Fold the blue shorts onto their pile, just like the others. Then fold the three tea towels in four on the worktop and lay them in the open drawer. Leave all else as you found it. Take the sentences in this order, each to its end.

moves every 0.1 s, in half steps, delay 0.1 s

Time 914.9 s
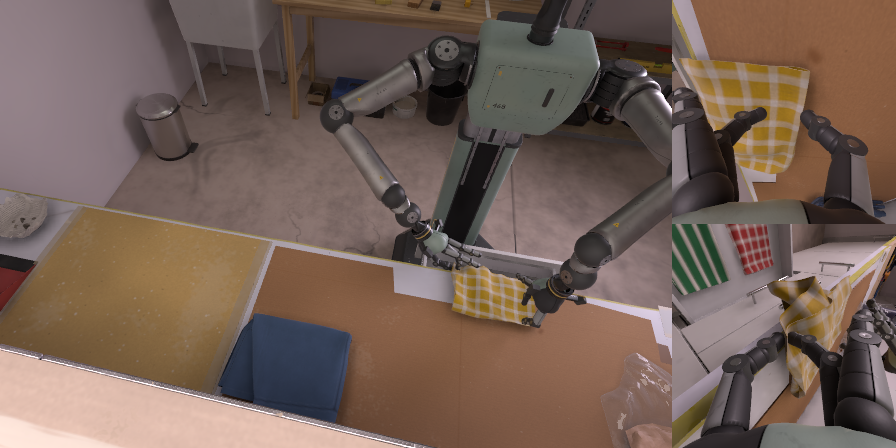C553 R595780420566565464565426486000t500493646i523583644m500510648r477585642e503695497 L635769378486599507478504402041t500530645i523403634m500472646r477399631e701666413

L501502502r500498498
Li500496497r500499499
Li500496496
Lr500498498
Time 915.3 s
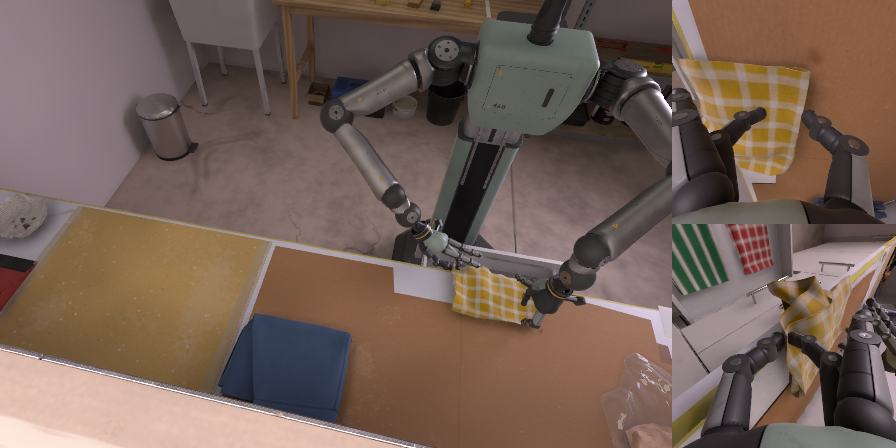C553 R595780420566565464565426486000t500493646i523583644m500510648r477585642e503695497 L635770378486599507478503402041t500530645i523400632m500472646r477399630e701666413

Li500497497r500498498
hold
L502498501
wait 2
R500494500 L505492503500498500500
R500490500499498502500 L506484505500496500500i500496496
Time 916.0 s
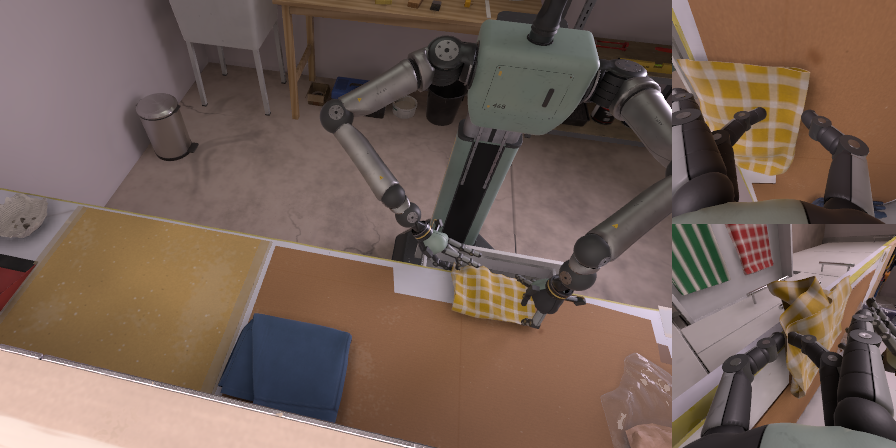C553 R595780420566565464565426486000t500493646i523583644m500510648r477585642e503695497 L635770378486599507478503402041t500530645i523400632m500472646r477399631e701666413

R499484498499494504500 L504476505498496501500
R501482498500494506500e501482483 L504472505498494501500
R501478498498494507500 L506466505498492501500
R499476496498492507500 L507462508499492502500
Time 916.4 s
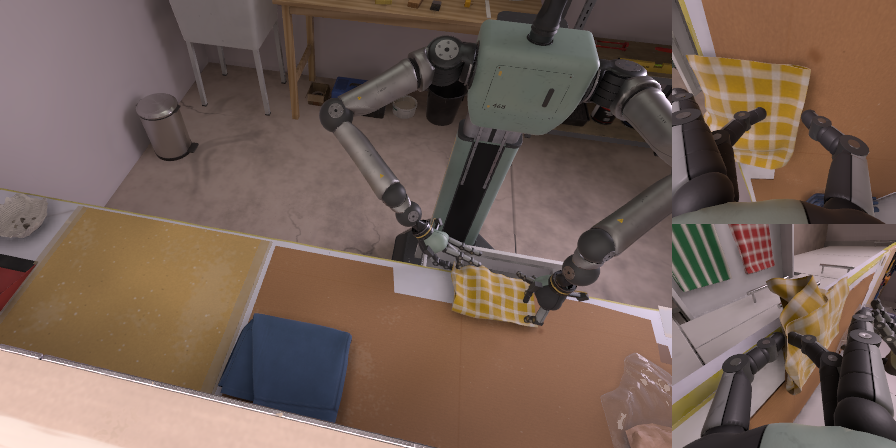C553 R594777419566567465568427488000t500493646i523583644m500510648r477585642e503692496 L636765378485599505482503402041t500530645i523400632m500472646r477399631e704664413

R496472495498490509500 L505458509499490502500
R498470494497488511500 L505456509498488501500
R500470494497488511500 L505462511498486501500
R500470492497486511500 L505466511499486502500
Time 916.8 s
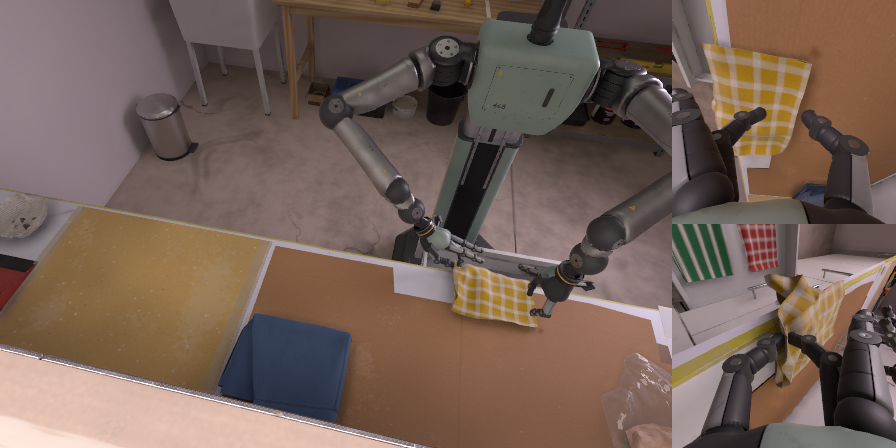C553 R593771418563571469574433495000t500493646i523583644m500510648r477585642e503687493 L637756380484599502491501400041t500530645i523400632m500472646r477399631e710659414

R499472490495484512500 L506474513499486502500
R499474490493484510500 L504480513500484500500
R499474490493484510500 L502484514500484500500
R497474490493484510500 L503484516500486500500
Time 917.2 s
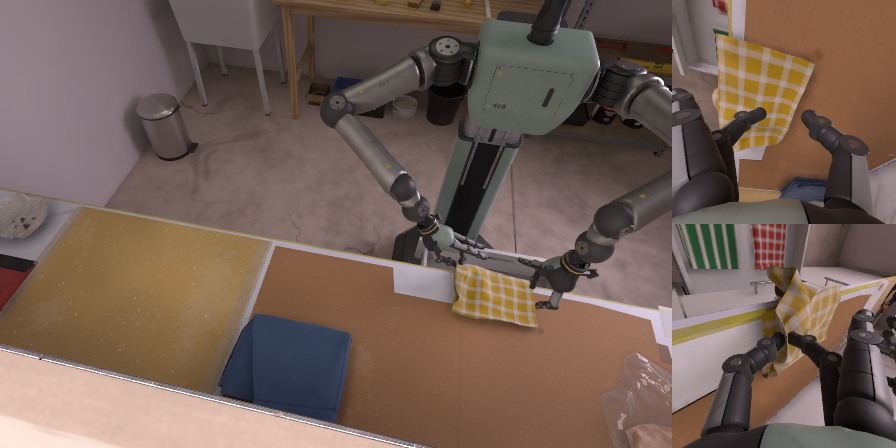C553 R593765416560575473579439507000t500493646i523583644m500510648r477585642e504683489 L637751382483598500502500400041t500530645i523400632m500472646r477399631e713657415

R497476490493482510500 L503484516500486500500
R499478490493482510500 L500484515500484500500
R499478490492484509500 L499486517500484500500
R499478490492484509500 L501488516500486500500
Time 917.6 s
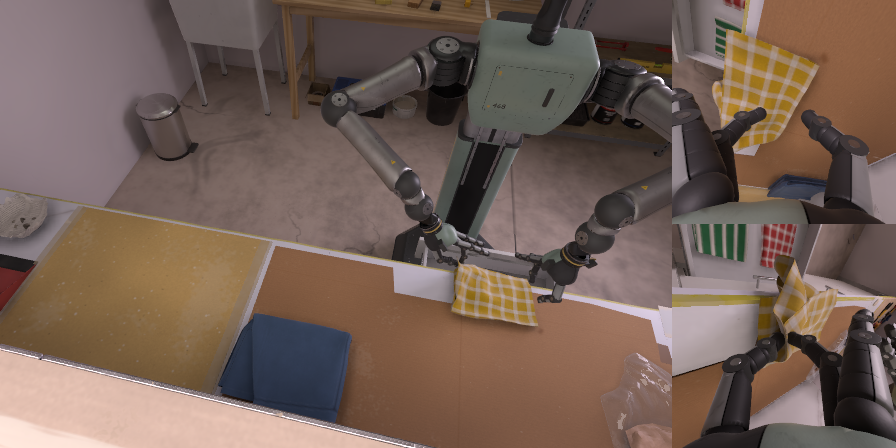C553 R592761414558578476581445519000t500493646i523583644m500510648r477585642e505680486 L637748385483598498512500401041t500530645i523400632m500472646r477399631e715657416

R499480490491484511500 L501490516500486500500
R499480488491484511500 L499490517500484500500
R497482488493484510500e512478476 L499492517500484500500
R499482488493482510500e514476475 L499492517500484500500
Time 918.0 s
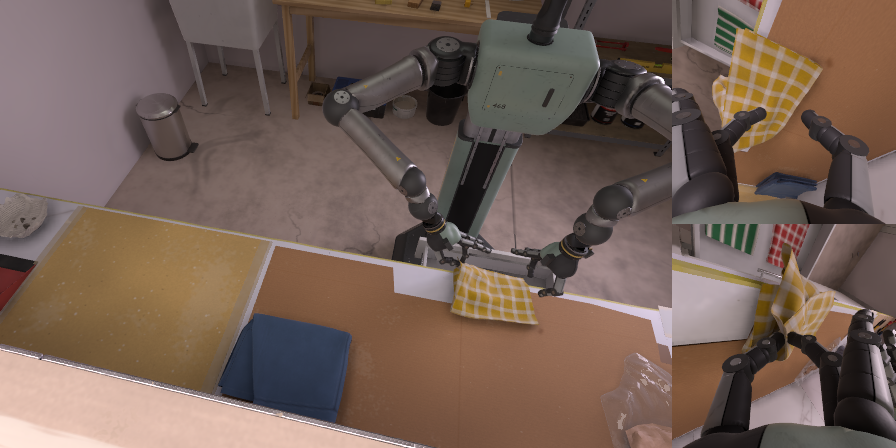C553 R591756411554581478582454534000t500493646i523583644m500510648r477585642e506675482 L637746389483598496526500403041t500530645i523400632m500472646r477399631e717656416

R499484488492482509500 L499492517500486500500
R499484488492484509500 L499494517500486500500
R497484488491484511500 L499496517500484500500
R498484486491484511500 L497494518500484500500
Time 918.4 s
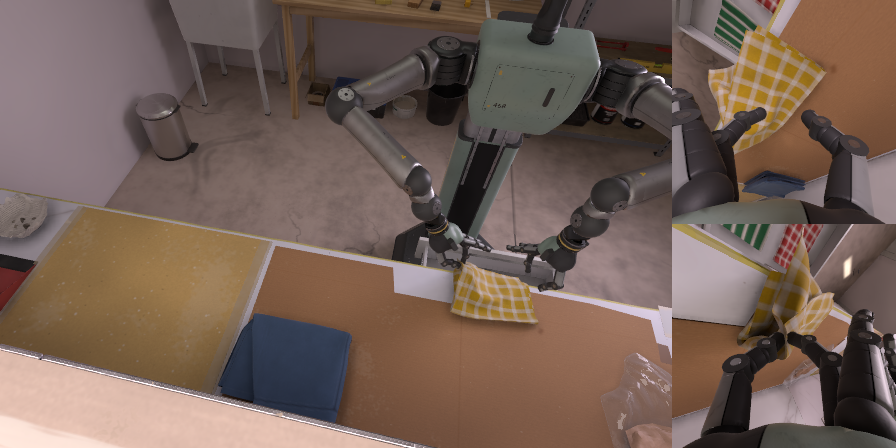C553 R591753408551584480580462547000t500493646i523583644m500510648r477585642e509671478 L636744392484598494537500407041t500530645i523400632m500472646r477399631e717656416

R498488486492484509500 L497496518500486500500
R497488484492482509500 L497498518501486502500
R496488487491482505500 L499498517502484501500
R495486485490482503500 L498498515503484503500
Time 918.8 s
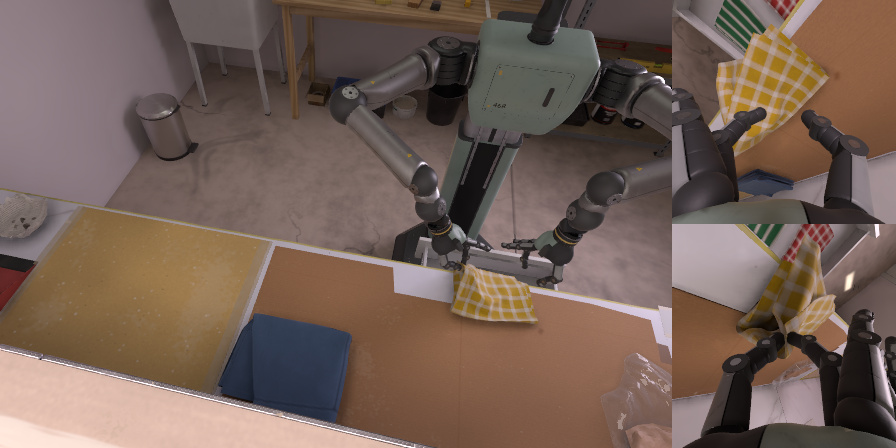C553 R590751404548586481576470558000t500493646i523583644m500510648r477585642e510669476 L636744395484598492546500411041t500530645i523400632m500472646r477399631e717656416

R495488485490482501500 L497498518503486503500e498500501
R495488483490482501500 L497500518503486503500e498498501
R495488483490482501500 L495500518503484503500
R496488480488482501500 L495500518501484504500
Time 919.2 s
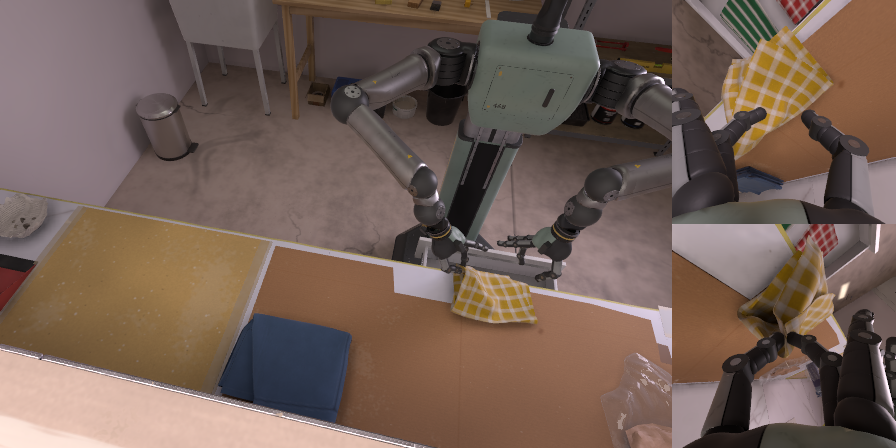C553 R589748401550585482567476570000t500493646i523583644m500510648r477585642e511667474 L635744398483598493556503417041t500530645i523400632m500472646r477399631e718656417

R496490480490482501500 L495500518501486504500
R494490479490482501500 L492500517503486503500
R494490479490482501500 L492502517504484505500
R494490479490482501500e512484484 L493502519504484505500
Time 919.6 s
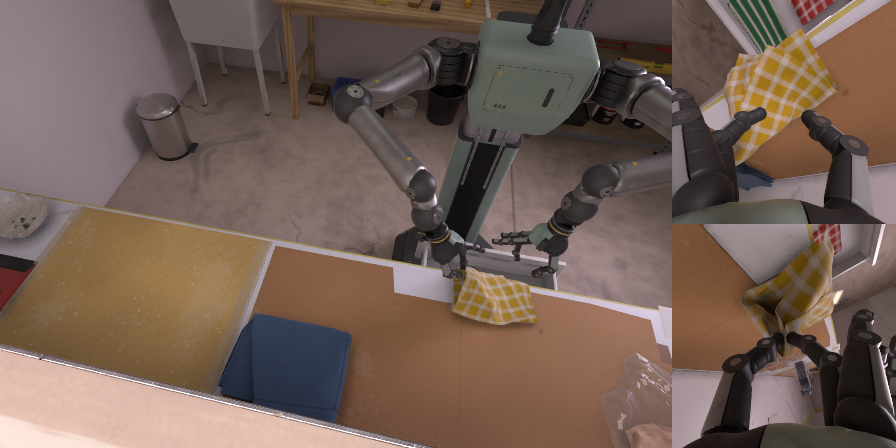C553 R588746396552584482557482581000t500493646i523583644m500510648r477585642e513666472 L633744401481598492565506424041t500530645i523400632m500472646r477399631e718657416

R494490479490482501500e514484483 L493502519503484503500
R494492479490482501500e514490483 L493502519501486504500
R494494479490482503500e515498481 L493504519501486504500
R494492479490484503500e518498482 L492504517503486503500
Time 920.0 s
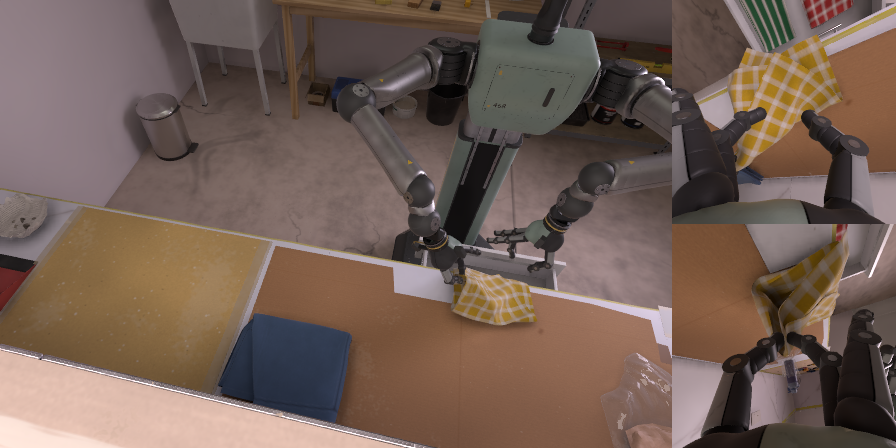C553 R586744390554583484543490590000t500493646i523583644m500510648r477585642e516663469 L631745406479597492574510434041t500530645i523400632m500472646r477399631e718659416

R497494482492486500500 L492504515503488503500
R495494483492486500500 L494504514502490501500
R495494485492488500500 L494502514501490502500
R497496488494490502500 L496504514501492502500
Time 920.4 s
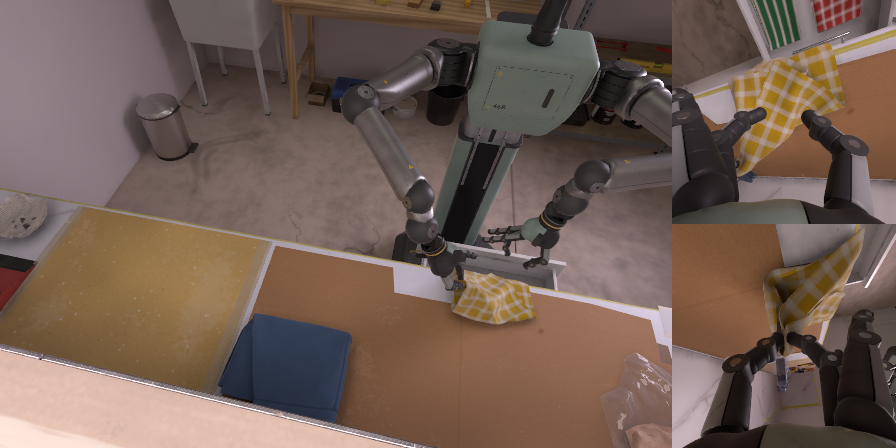C553 R585743385555582484533496594000t500493646i523583644m500510648r477585642e519662466 L629747408478597492580513441041t500530645i523400632m500472646r477399631e717661416

R497498490496492501500 L495502512501494502500
R497498490496492501500 L496502507501494502500
R498498492496494501500 L498502507501494502500
R500496494498496501500 L498500507
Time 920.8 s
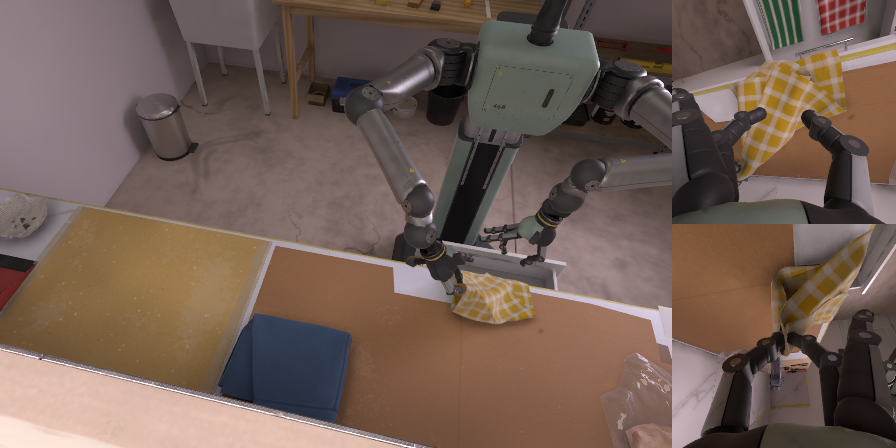C553 R584743383555582485527499596000t500493646i523583644m500510648r477585642e521662464 L628748410477597491583514445041t500530645i523400632m500472646r477399631e716662416

L499500504
R501498502
R499498502498500501500
hold
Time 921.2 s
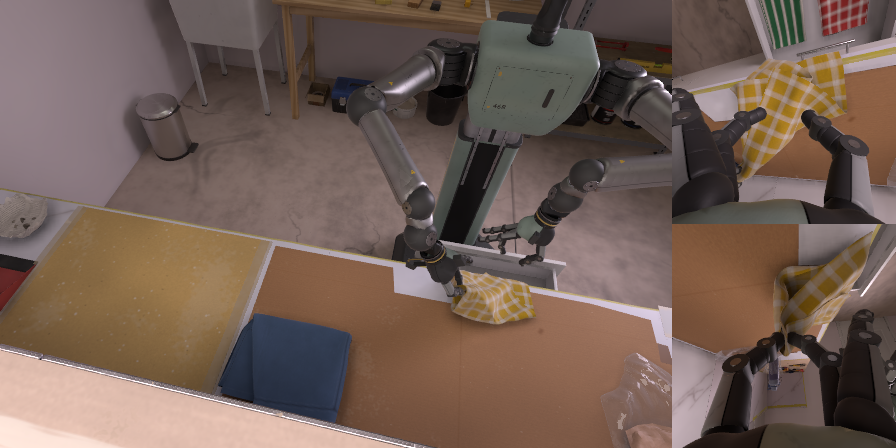C553 R584743382555582486525500597000t500493646i523583644m500510648r477585642e521661464 L628748411477597491583515446041t500530645i523400632m500472646r477399631e716662415

hold
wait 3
R502498501 L501498502500498500500
R501498496498498501500 L497498505
R500498485495498504500 L492500507499498498500
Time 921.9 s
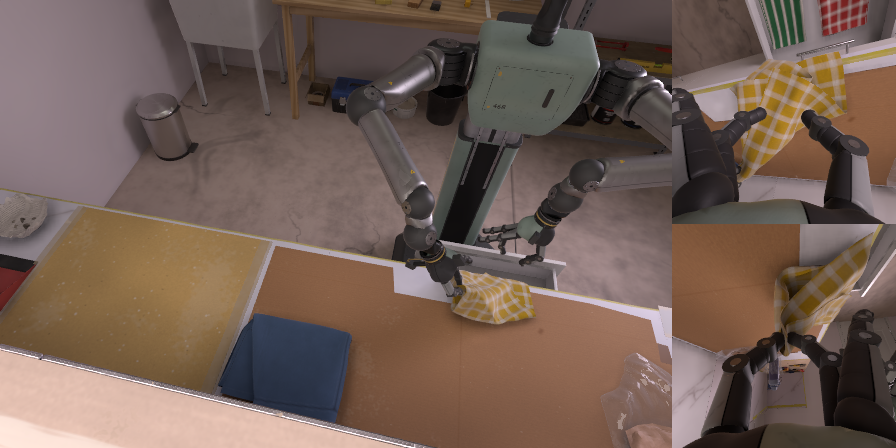C553 R584743382555582485525500597000t500493646i523583644m500510648r477585642e521661464 L628748411477597491583515447041t500530645i523400632m500472646r477399631e716662415

R498498471492496507500 L484504509499496496500
R498498463488496510500 L478506511497492497500
R496500459487496512500 L476506511497492497500
R496500459487494512500 L474506512497492497500
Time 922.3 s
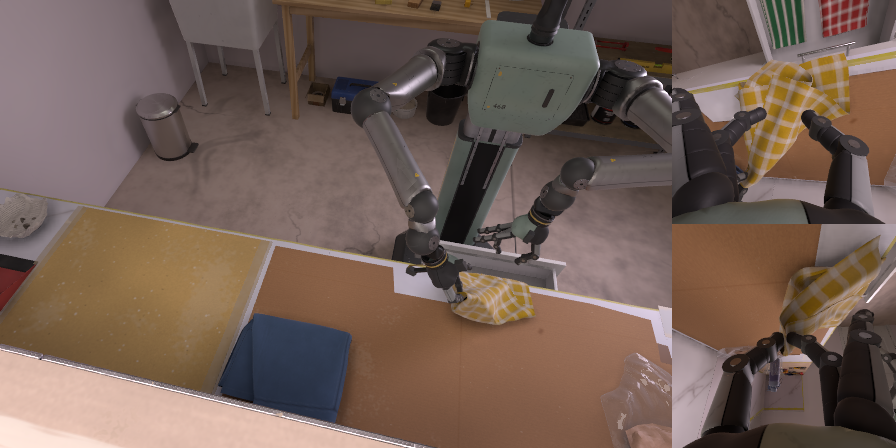C553 R583743376552583482523507597000t500493646i523583644m500510648r477585642e524661461 L624749412479597489585513449041t500530645i523400632m500472646r477399631e711662414

R498500459487494512500 L477506513497492497500e457490496
R499502461487496512500 L479506513497492497500e451484498
R498504463486496510500 L478506511497494497500e454484499
R499508463484494511500 L478506511497494497500e458486500
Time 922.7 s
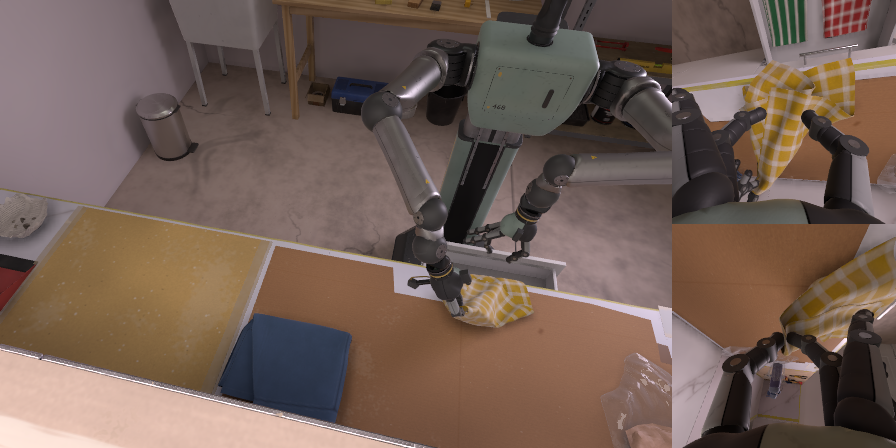C553 R582744366545586476518518597000t500493646i523583644m500510648r477585642e531660456 L619750414483598486589509455041t500530645i523400632m500472646r477399631e701660413

R498514465485494513500 L480508510497494497500
R500514465487494512500 L480506510497494497500
R501518468486496510500 L484508509497494497500
R500518473486496510500 L484508509497494497500
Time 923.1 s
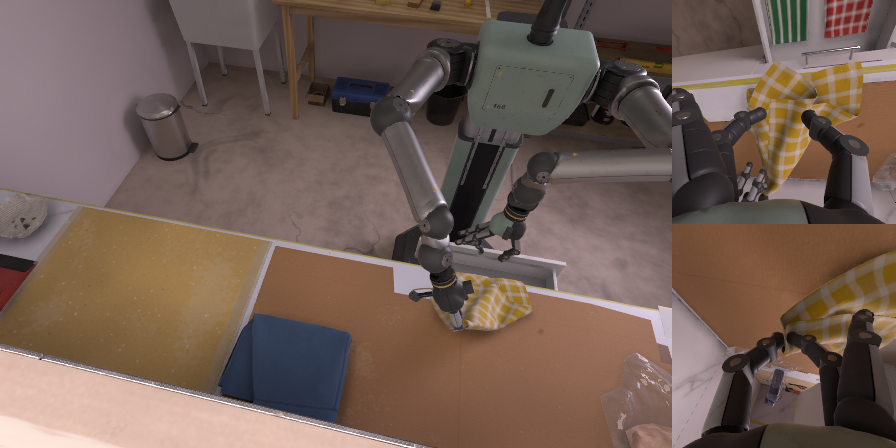C553 R581747357539587469511529595000t500493646i523583644m500510648r477585642e536661453 L614752416486598483591506458041t500530645i523400632m500472646r477399631e692659413

R501514481490496509500 L488504508e472494504
R501508489493498506500 L492502507499498498500e482486503
R503502495 L497500503500498500500
hold
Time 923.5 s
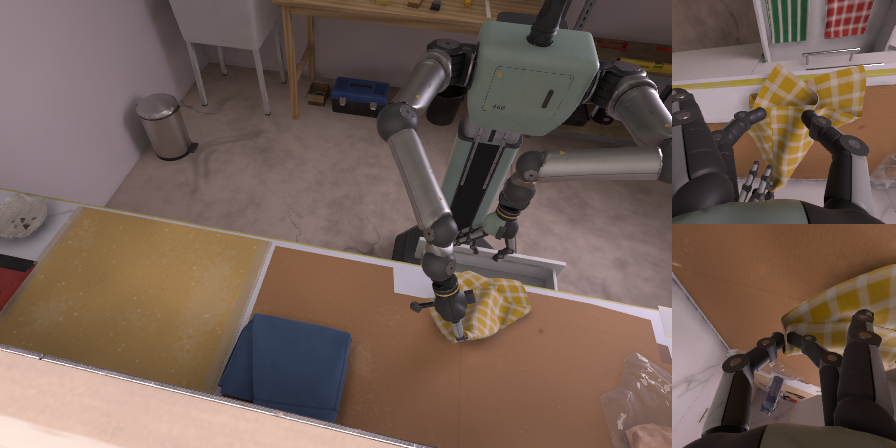C553 R581750352535586464507536593000t500493646i523583644m500510648r477585642e539663451 L611754417489598482592503461041t500530645i523400632m500472646r477399631e686657414

hold
hold
hold
L501498504
